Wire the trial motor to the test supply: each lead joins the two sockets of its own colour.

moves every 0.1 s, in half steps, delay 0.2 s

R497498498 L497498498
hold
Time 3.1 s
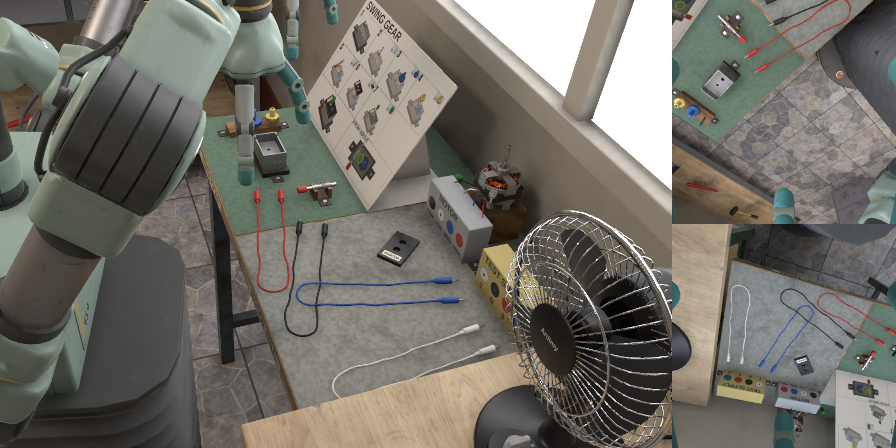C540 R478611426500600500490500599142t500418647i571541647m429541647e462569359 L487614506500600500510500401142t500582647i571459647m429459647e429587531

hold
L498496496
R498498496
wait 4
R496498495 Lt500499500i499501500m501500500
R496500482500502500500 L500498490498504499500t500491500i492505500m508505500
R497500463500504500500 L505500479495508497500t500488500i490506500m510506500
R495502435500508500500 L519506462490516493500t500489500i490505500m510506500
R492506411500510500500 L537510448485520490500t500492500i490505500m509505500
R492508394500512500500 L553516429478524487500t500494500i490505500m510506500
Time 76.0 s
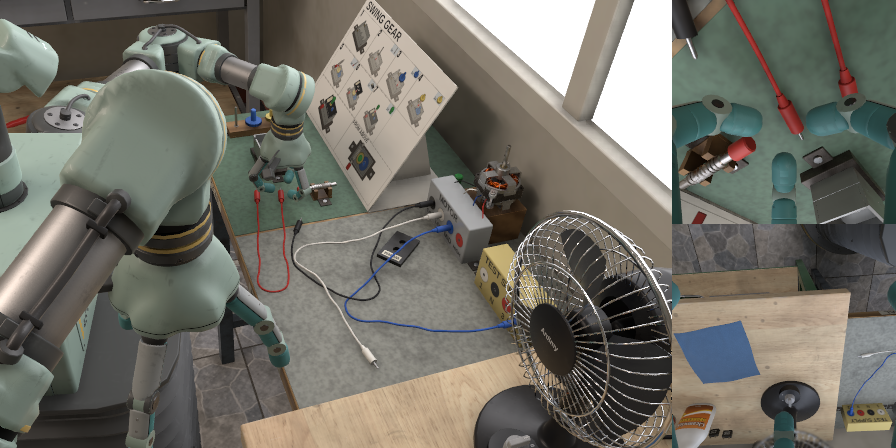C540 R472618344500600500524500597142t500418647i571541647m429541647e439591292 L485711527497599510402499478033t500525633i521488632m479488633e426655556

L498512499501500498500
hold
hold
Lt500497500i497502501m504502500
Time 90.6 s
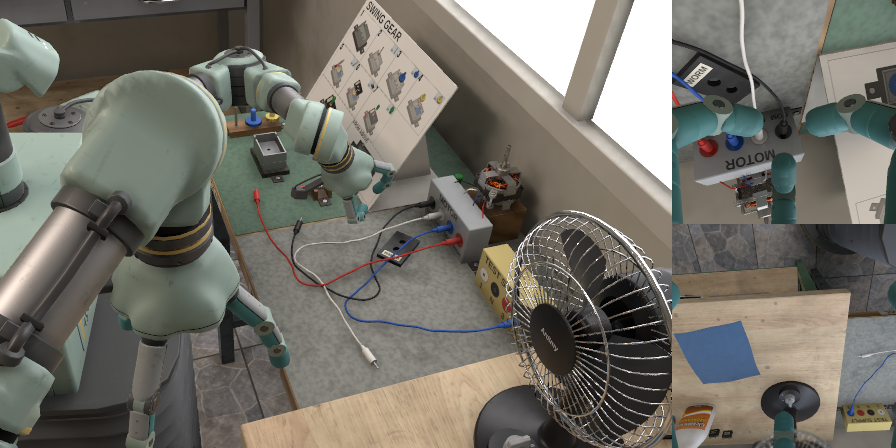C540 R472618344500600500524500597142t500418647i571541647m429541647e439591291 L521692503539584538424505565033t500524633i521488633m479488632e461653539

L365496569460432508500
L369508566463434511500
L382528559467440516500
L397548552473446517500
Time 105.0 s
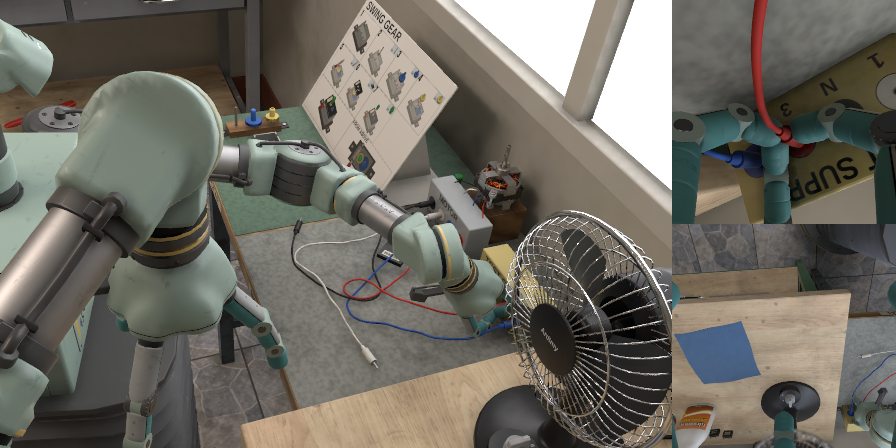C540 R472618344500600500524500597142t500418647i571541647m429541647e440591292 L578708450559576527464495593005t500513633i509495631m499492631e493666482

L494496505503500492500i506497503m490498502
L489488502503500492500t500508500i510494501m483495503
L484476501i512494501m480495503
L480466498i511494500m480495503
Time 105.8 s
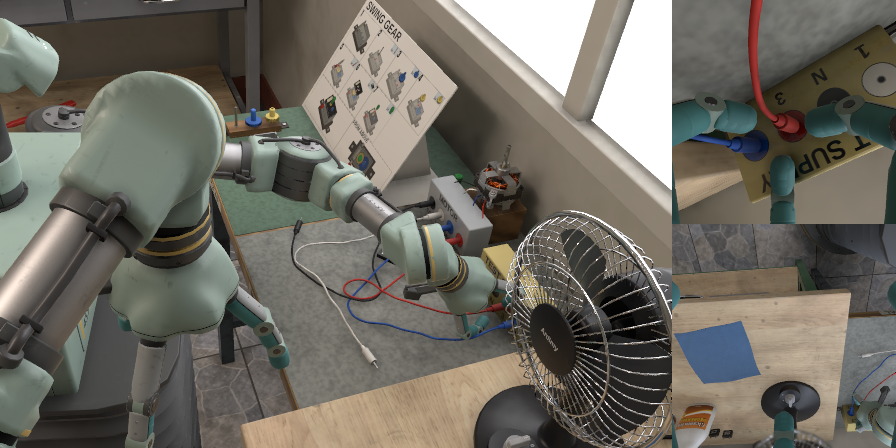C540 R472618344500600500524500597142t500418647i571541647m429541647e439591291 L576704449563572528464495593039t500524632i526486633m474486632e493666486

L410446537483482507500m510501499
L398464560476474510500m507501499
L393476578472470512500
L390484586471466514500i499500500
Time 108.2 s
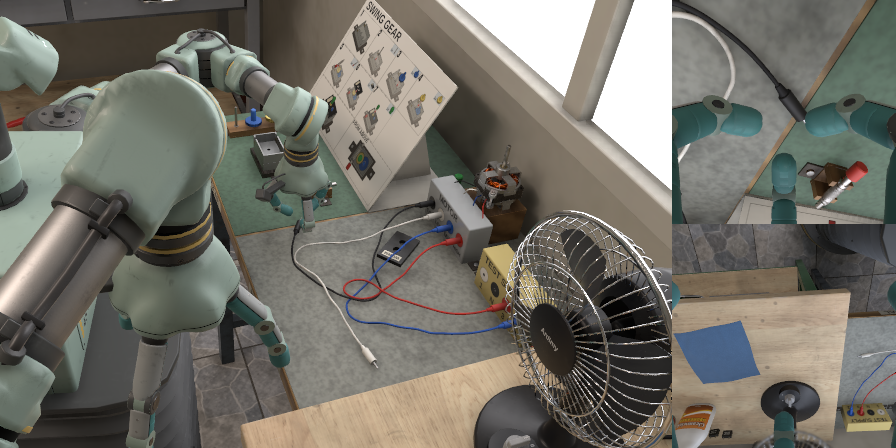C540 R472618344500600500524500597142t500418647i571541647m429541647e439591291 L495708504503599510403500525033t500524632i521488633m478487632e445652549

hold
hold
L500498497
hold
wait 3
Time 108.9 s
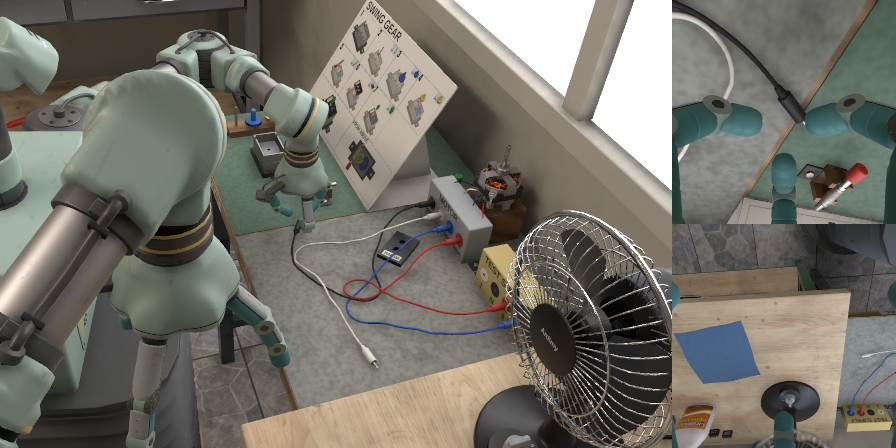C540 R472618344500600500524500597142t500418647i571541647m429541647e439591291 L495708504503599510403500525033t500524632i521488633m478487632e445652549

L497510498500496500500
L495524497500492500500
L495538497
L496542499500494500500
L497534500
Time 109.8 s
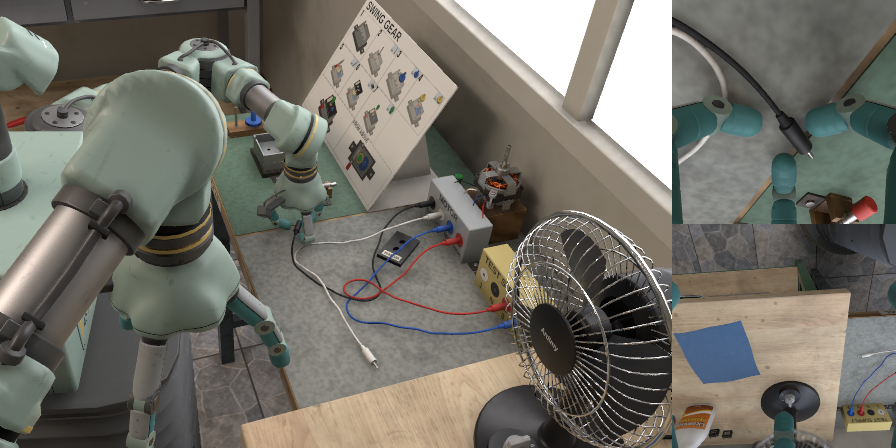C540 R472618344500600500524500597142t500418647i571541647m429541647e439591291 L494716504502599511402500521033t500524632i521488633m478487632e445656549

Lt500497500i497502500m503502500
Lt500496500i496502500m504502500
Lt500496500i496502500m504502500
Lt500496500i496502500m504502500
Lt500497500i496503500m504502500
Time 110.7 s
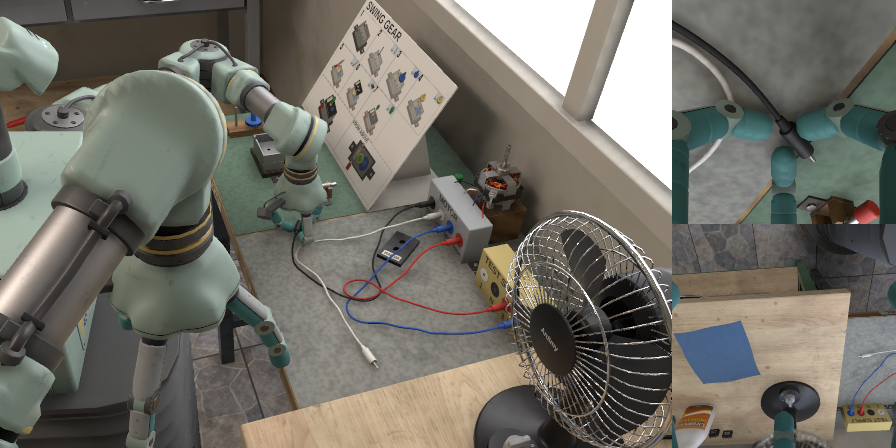C540 R472618344500600500524500597142t500418647i571541647m429541647e439591291 L494717504502599511402500521019t500518633i514492633m485491632e445657549

Lt500501500i496503500m500500499
Lt500495497i493504495m507504495
Lt500485490i482511484m519511484
Lt500477482i475515472m527516473
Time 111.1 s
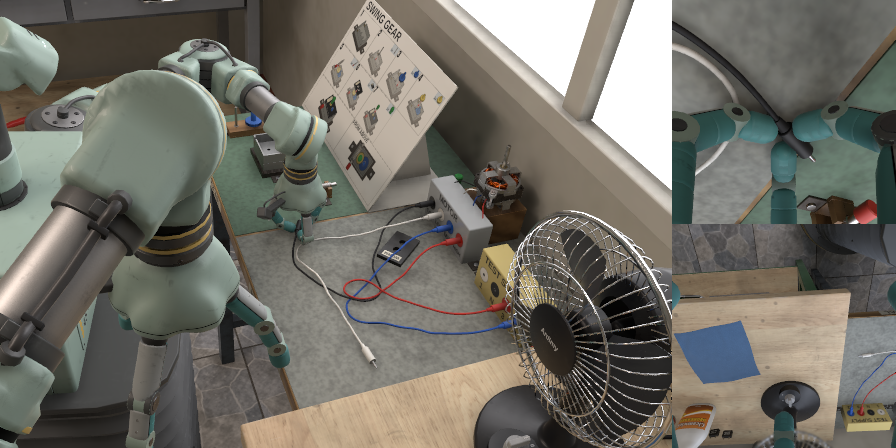C540 R472618344500600500524500597142t500418647i571541647m429541647e439591291 L494717504502599511402500521013t500516633i511493633m488492633e445657549

Lt500476481i476516471m525517471
Lt500478483i477516473m521517474
L497490500t500482488i480514479m518516480
L497484500t500484489i482513481m516515482
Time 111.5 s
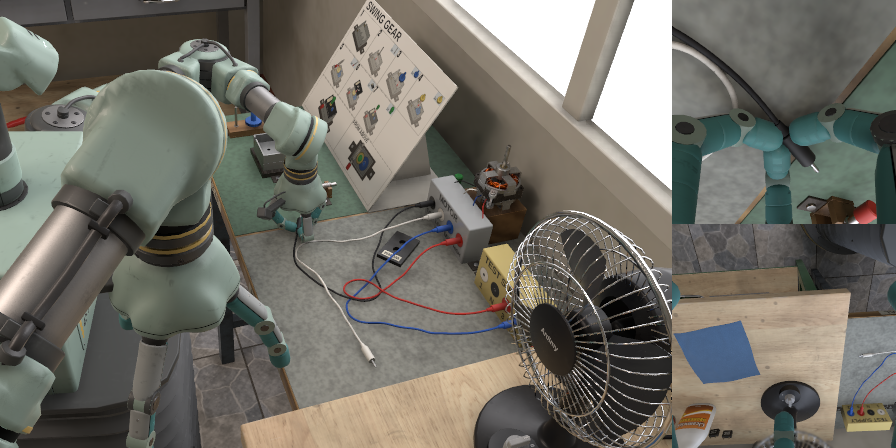C540 R472618344500600500524500597142t500418647i571541647m429541647e439591291 L494717504502599511402500521005t500513631i506494630m495492630e445657549

L498474499t500483489i481514481
L498466499
L498462499
L498464499
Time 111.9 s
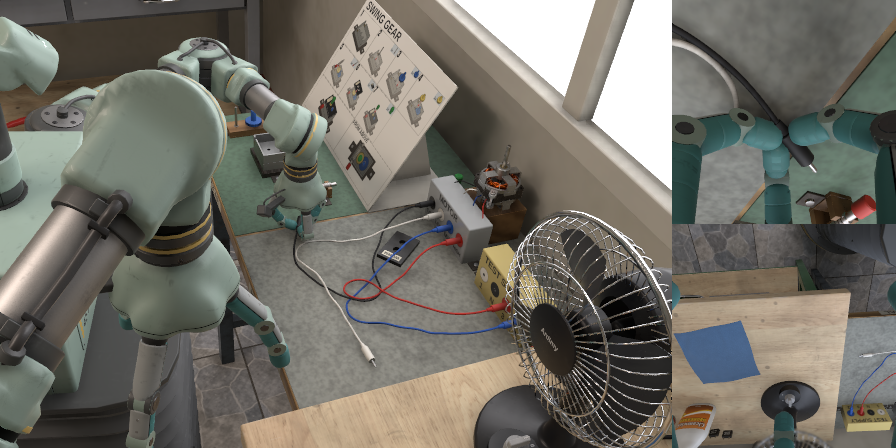C540 R472618344500600500524500597142t500418647i571541647m429541647e439591291 L494715504502599510402500521005t500512631i506494631m496491631e445656549

L497474500
hold
hold
hold
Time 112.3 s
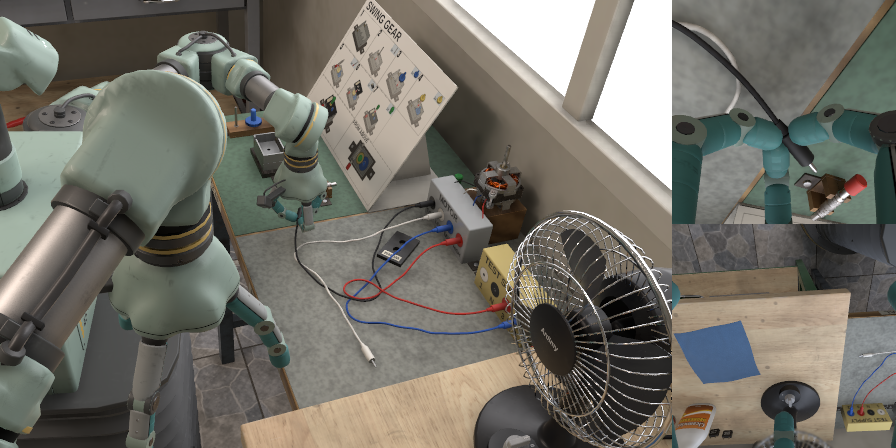C540 R472618344500600500524500597142t500418647i571541647m429541647e439591291 L494710504502599511402500521005t500512631i506494631m496491631e445653549

hold
L500486493498504499500
L502472484498510499500
L504448466500522497500
L508428451501530496500
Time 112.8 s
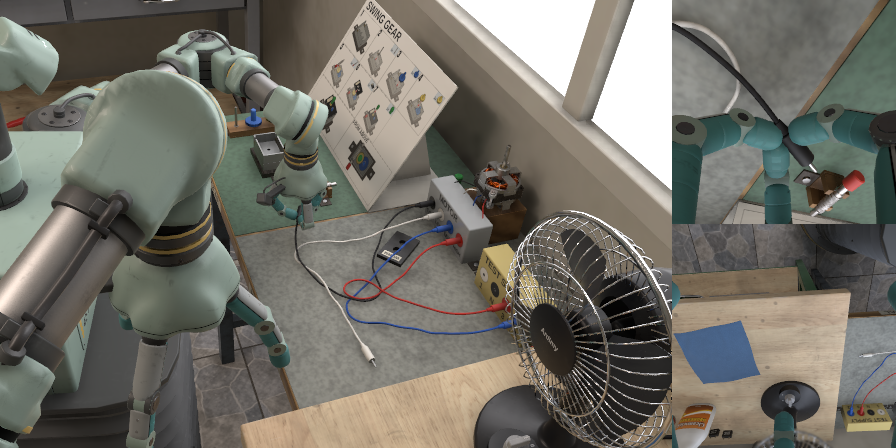C540 R472618344500600500524500597142t500418647i571541647m429541647e439591291 L494709504502599510402500522005t500512631i506494631m496491631e445652549

L513410433500540493500
L518398420501546491500
L525396407501552491500
L529398398504552491500e581444438
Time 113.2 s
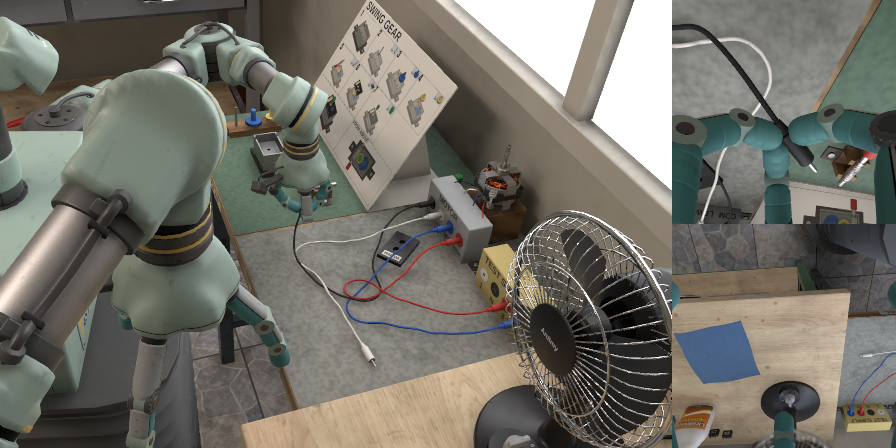C540 R472618344500600500524500597142t500418647i571541647m429541647e439591291 L496697496507599509408503538005t500512631i506494631m496491631e449647547

L538408395504554491500
L549420393505554489500
L570438398505556489500
L588458403508558489500
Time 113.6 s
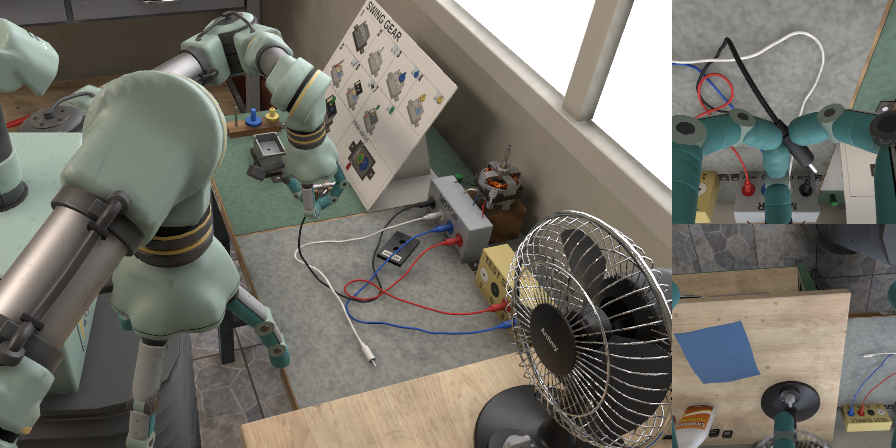C540 R472618344500600500524500597142t500418647i571541647m429541647e439591291 L502682479515599508423506564005t500512631i506494631m496491631e461638538

L607482419508558489500e581536413
L618502431511556488500t500482487i480514478m517516479e575560416
L624522446511552488500t500480485i478516475m520517476e568582416
Re503502502 L627536456511548488500t500478483i476517471m522519472e556596417
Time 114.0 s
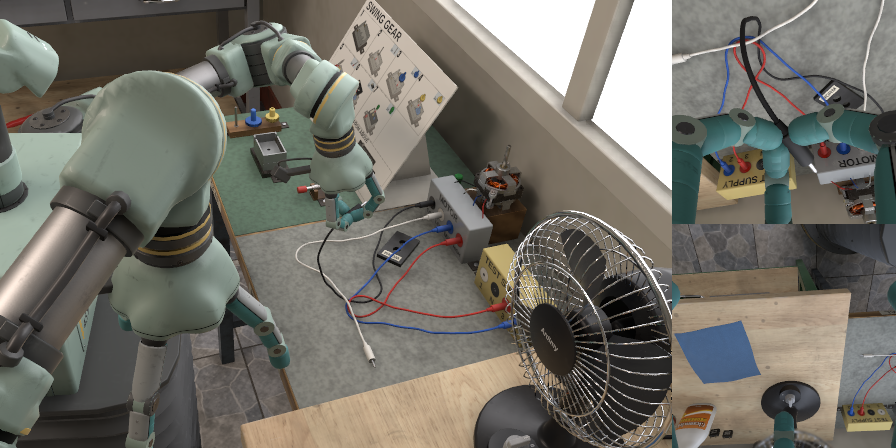C540 R472618344500600500524500597142t500418647i571541647m429541647e439591292 L517675464523597506448507585005t500512631i506494631m496491631e475635524

L625550469511544488500t500477481i475517469m522519470e547608420
L621562478508540489500e537614421
L612576491508534489500m522519470e525622424
L602588501509526491500e512622428
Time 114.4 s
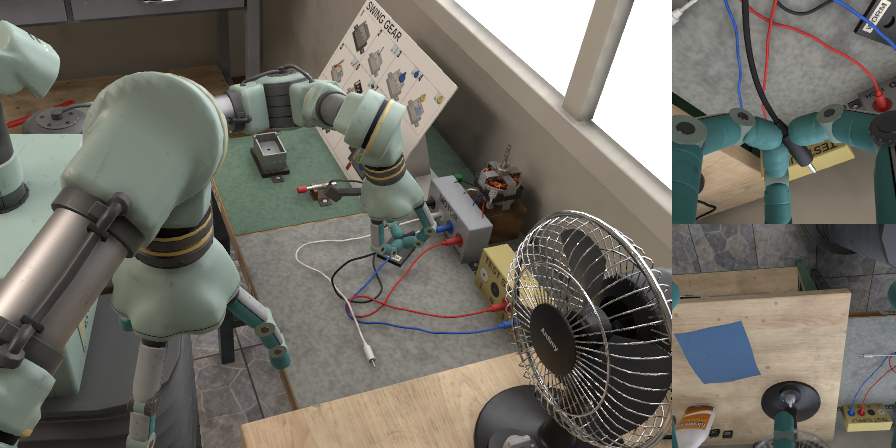C540 R473618344500600500524500597142t500418647i571541647m429541647e439592292 L538681456530595505473503596004t500512631i506494631m496491631e485649511

L592596512507520493500
L583598518506516495500
L570586518503512495500
L558572519503508495500
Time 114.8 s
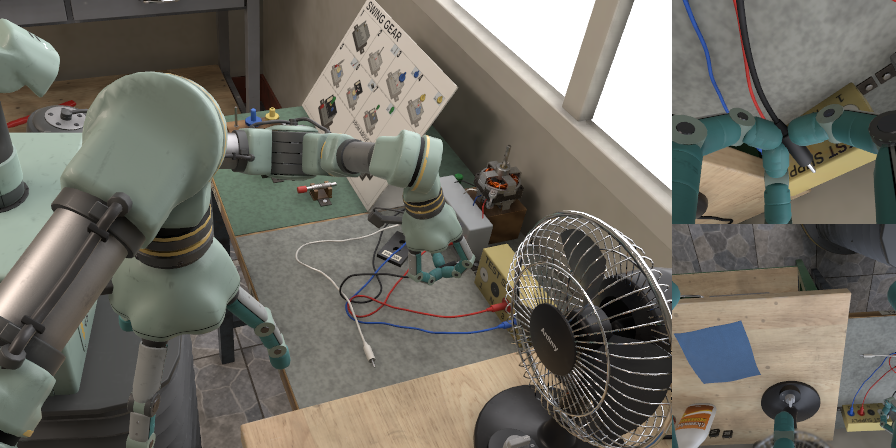C540 R472618344500600500524500597142t500418647i571541647m429541647e439592291 L553693455533594504488500599004t500512631i506494631m496491631e489667499

L544554517
L533542516
L521524512
Lt500479484i477516474m520518475
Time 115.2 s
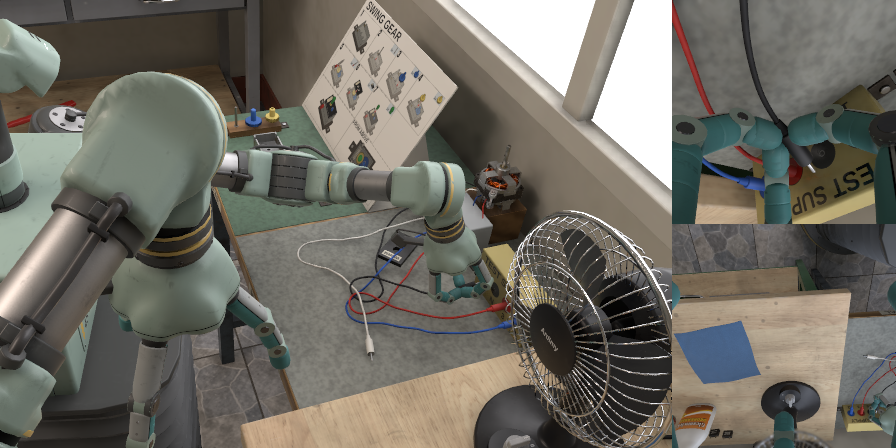C540 R472618344500600500524500597142t500418647i571541647m429541647e439592291 L565707458535594504494499600004t500512631i506494631m496491631e489676492

Lt500483488i480514480m517516481
hold
hold
hold
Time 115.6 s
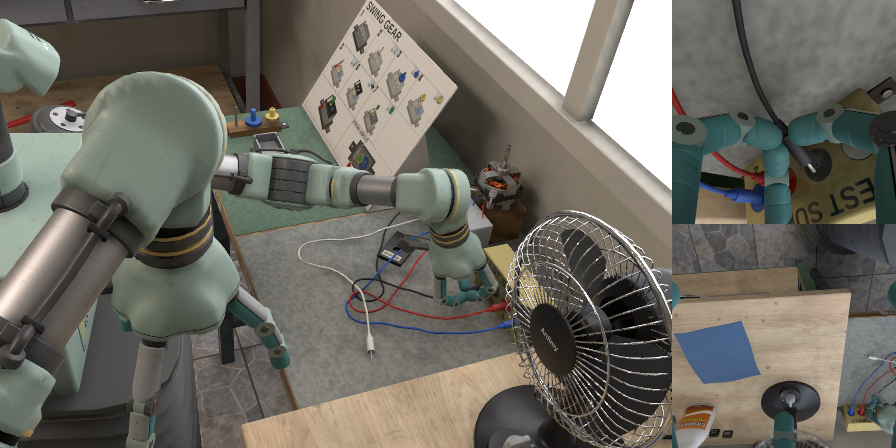C540 R472618344500600500524500597142t500418647i571541647m429541647e439592291 L567709459536593504494498600004t500512632i506494632m496491631e489677490

hold
L497498505
hold
hold
L496496502
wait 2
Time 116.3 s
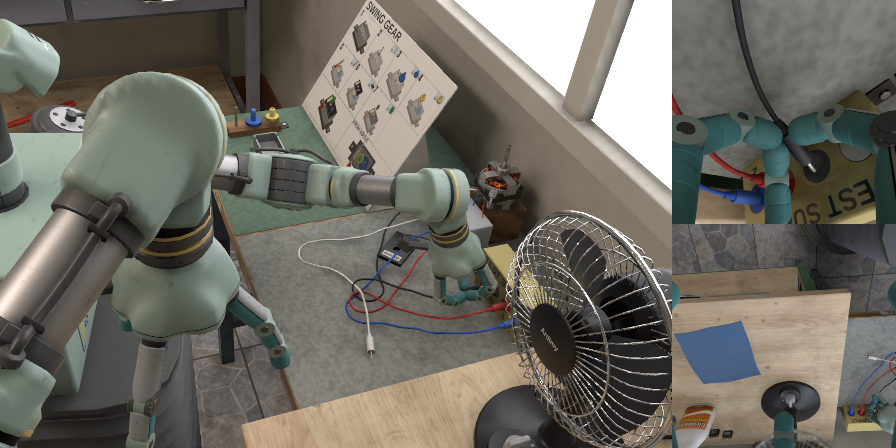C540 R472618344500600500524500597142t500418647i571541647m429541647e439592291 L567709459536593504493498600004t500512632i506494632m496491631e488677491

hold
L505502503500504500500
L514506505
L517508504500506500500
L513506502
L509504501
L506502502
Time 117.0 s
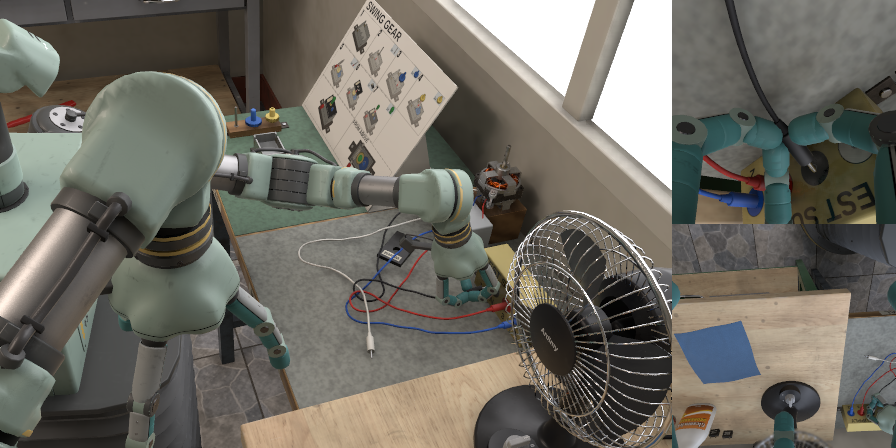C540 R472618344500600500524500597142t500418647i571541647m429541647e439592291 L569710460535593503495498600004t500512632i506494632m496491631e489676490

L504500501
L504500501
L506500502
L505498503
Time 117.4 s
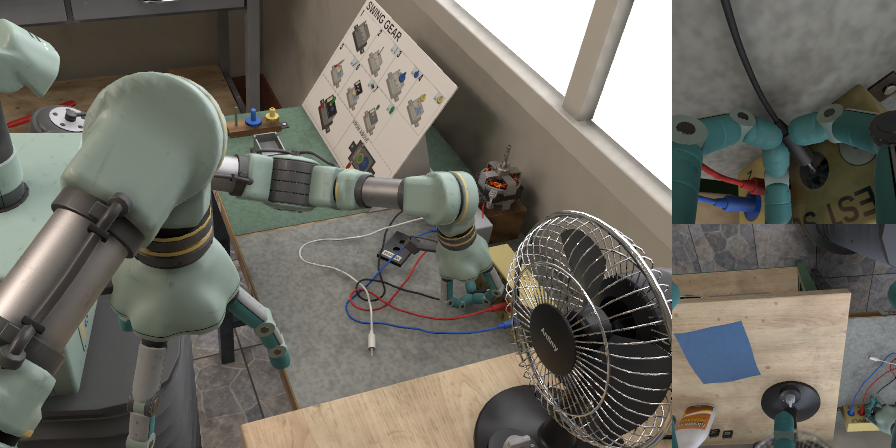C540 R472618344500600500524500597142t500418647i571541647m429541647e439592291 L571711460536593503496498600004t500512632i506494632m496491631e489676489

L503496502t500481486i479515477m518517478
Lt500479484i476516473m520518474
Lt500477482i474517470m522519471
Lt500476481i473518468m522520469
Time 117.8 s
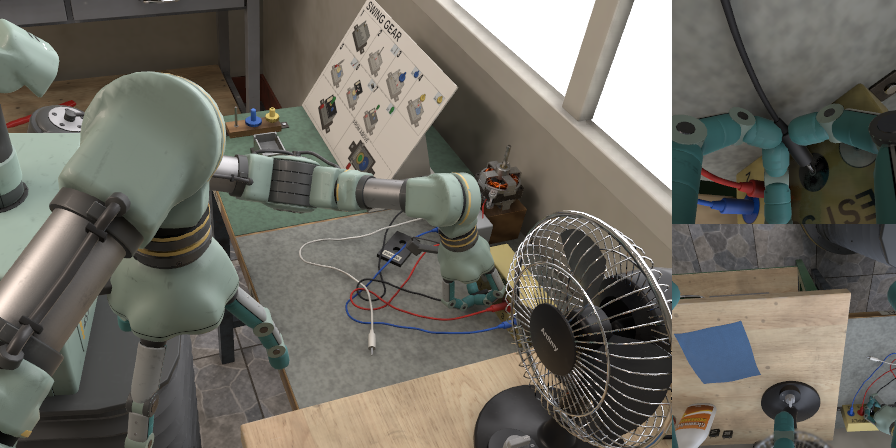C540 R472618344500600500524500597142t500418647i571541647m429541647e439592291 L571712460535593503496498600004t500512632i507494632m496491631e489676488

hold
hold
L504492501499490492500
L504488498499480484500
L504484498499474477500
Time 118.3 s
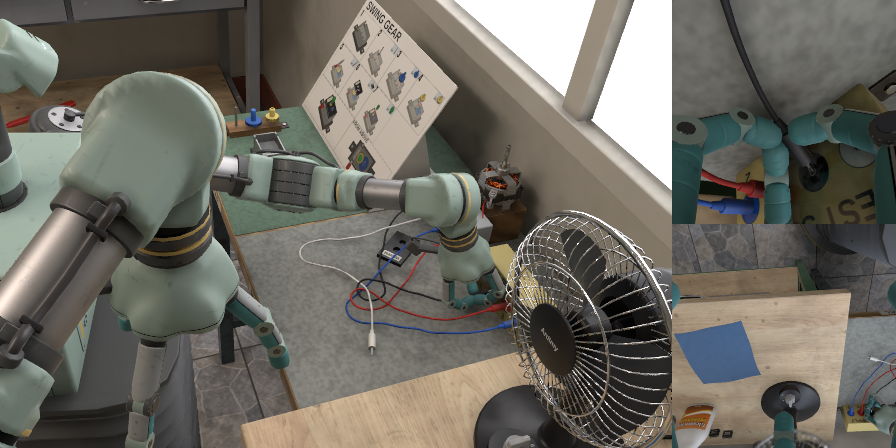C540 R472618344500600500524500597142t500418647i571541647m429541647e439592291 L572712460536593503496498600004t500512632i507494632m497491631e489676488

L503480495500472476500
L503476495503474475500
L503474495504474473500t500476480i472518467m522520468
L505472496507474473500
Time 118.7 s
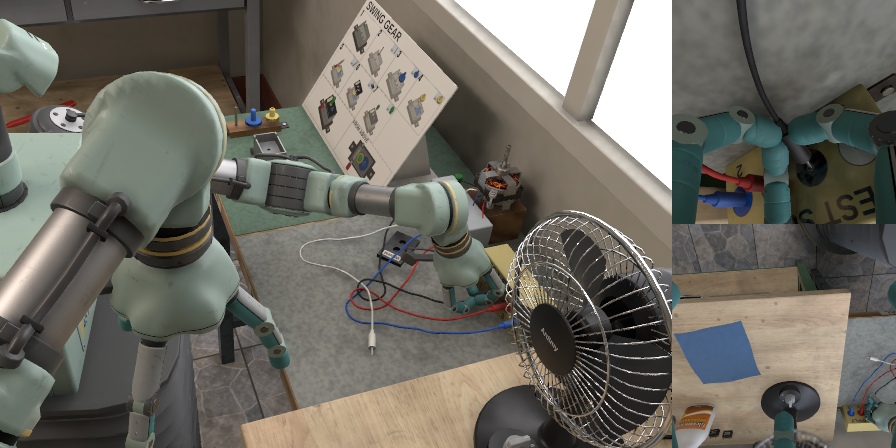C540 R472618344500600500524500597142t500418647i571541647m429541647e439592291 L572712459545589508483499599004t500512632i508494632m498492632e488679489

L506472495507476473500
L508472499507478476500t500474478i471517466m521520467
L512474501507482480500
L512486504505486486500
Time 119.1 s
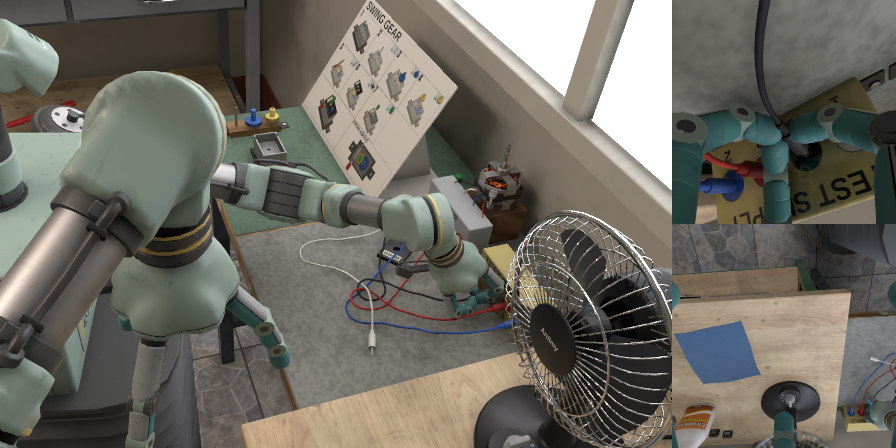C540 R472618344500600500524500597142t500418647i571541647m429541647e439592291 L572709458554582518469499595004t500513633i509495632m499492632e487682488

L514488505503488490500
L516492509503490492500
L517494510503492492500
L522494513
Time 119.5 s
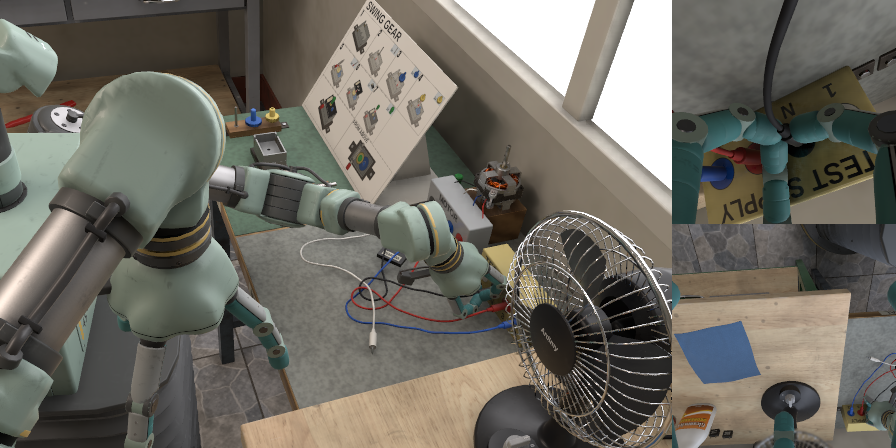C540 R472618344500600500524500597142t500418647i571541647m429541647e439592291 L574708458558578525461500592005t500513633i509495632m500492632e487683486

L522494513
hold
hold
hold
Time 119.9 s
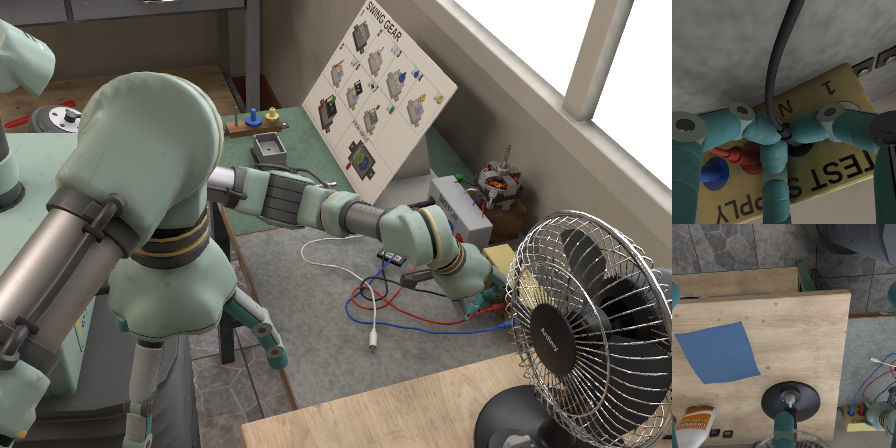C540 R472618343500600500524500597142t500418647i571541647m429541647e439591292 L575708458559577527459499591005t500513633i510496632m500492631e488682485

L516494512
hold
hold
L510494510t500476480i471515471m519516472
L504494508501500496500t500486489i482509485m508509486
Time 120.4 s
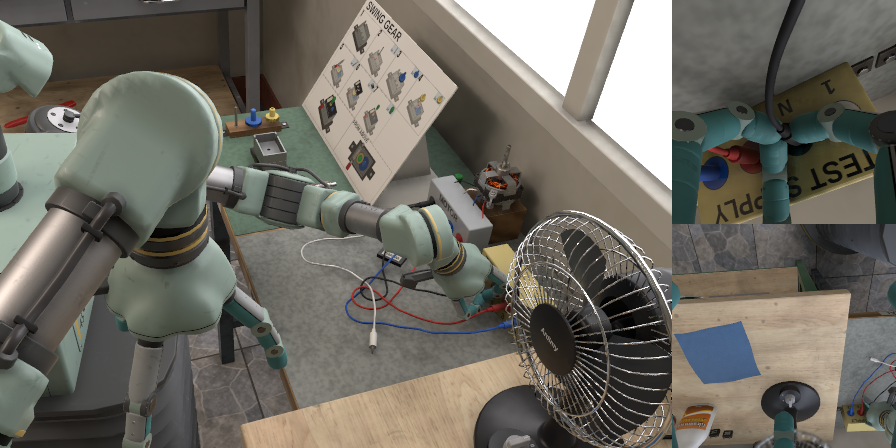C540 R472618344500600500524500597142t500418647i571541647m429541647e440591292 L575707458559576527459499591005t500513633i510496632m500492631e488682485

L500494507502500494500t500499497i498500498m493500498
L497496505503500492500t500504500i505496501m487496502
L495494504504500491500i506496502
L490494503t500503501i506495503m488497504
L486484500502500494500t500510500i511493501m481494503
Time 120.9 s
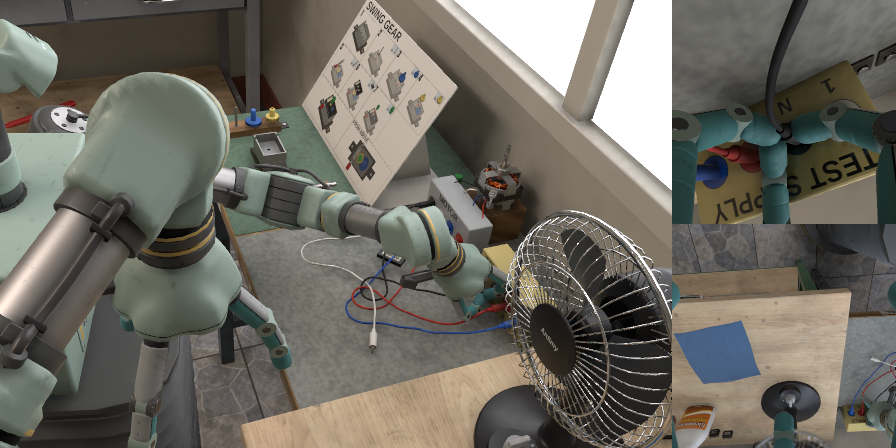C540 R473618344499600500524500597142t500418647i571541647m429541647e440591292 L575707459560575527459500591009t500515632i511494631m496491630e488683486

L481472496t500508500i511493501m479495503
L476462495501498498500t500505500i510494500m480496502
L471456492m484499502
L458446487504504505500i502499500m494501501
